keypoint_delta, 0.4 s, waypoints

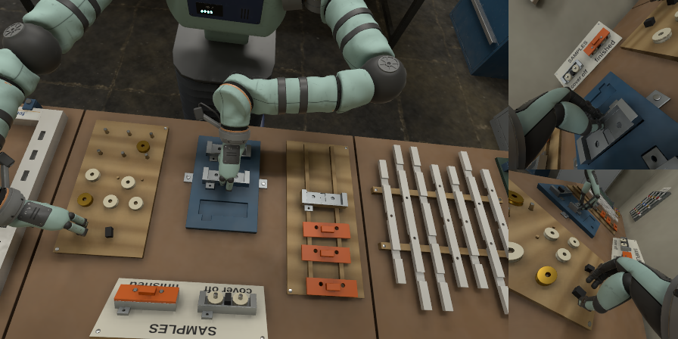R -305 630 157, 0 100 1, 97 0 -23, 25, tips 13 20 105, 20 58 105, 5 58 105. L 3 641 274, 0 100 -6, -1 6 100, 0, tips 13 -33 105, 21 -42 106, 5 -43 106. Camera 677, 10 90 43, 99 -11 0

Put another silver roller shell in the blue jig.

R500500500495500501504500499t500499500i500500500m500500500 L498503497506500508506502508t503480492i498507498m499509495
